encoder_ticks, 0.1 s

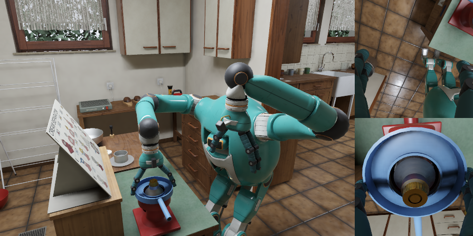R joints 127 27 -87 65 108 -83 -100, 554 69 156, 1 6 -100, -96 29 1, 126, tips 0 -77 144, 12 78 144, -12 78 144. L joints 132 91 -72 97 -64 115 -43, 441 337 356, 0 -1 -100, 9 -100 1, 126, tips 0 75 145, 12 -74 147, -12 -74 147. Torso joints 400. Base. Camera 941 727 685, -58 -75 -32, -79 61 -1
3491,2354,1063,2785,3273,1101,914,126,0,-77,144,12,78,144,-12,78,144,3550,3080,1230,3148,1318,3354,1557,126,0,75,145,12,-74,147,-12,-74,147,400,0,0,2048

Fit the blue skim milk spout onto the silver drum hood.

3485,2353,1062,2788,3269,1106,916,124,0,-60,150,12,68,148,-12,62,150,3550,3080,1230,3148,1318,3354,1557,126,0,75,145,12,-74,147,-12,-74,147,400,0,0,2048
